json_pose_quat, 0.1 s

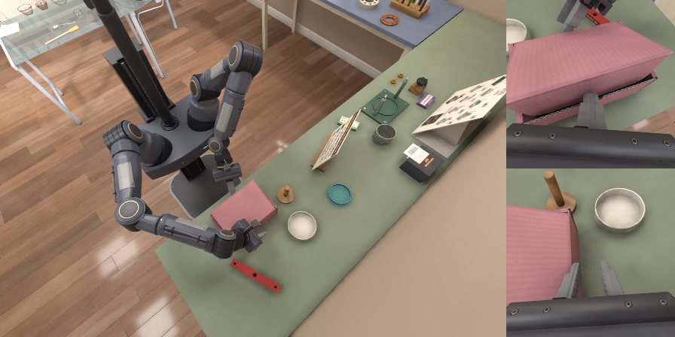R 656 -17 89, 5 62 -79, 100 -7 0, 31. L 471 -2 107, 60 -29 -74, -44 -90 0, 0. Base. Camera 835 -146 1028, -38 27 -88, 66 75 -5
{"right": {"position": [0.656, -0.017, 0.089], "rotation": [0.222, -0.691, -0.644, -0.240], "gripper": 0.031}, "left": {"position": [0.471, -0.002, 0.107], "rotation": [0.081, 0.909, -0.209, 0.351], "gripper": 0.000}, "base": [0.000, 0.000, 0.000]}

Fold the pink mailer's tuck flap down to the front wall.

{"right": {"position": [0.654, -0.016, 0.089], "rotation": [0.224, -0.691, -0.644, -0.239], "gripper": 0.032}, "left": {"position": [0.472, -0.002, 0.103], "gripper": 0.002}}
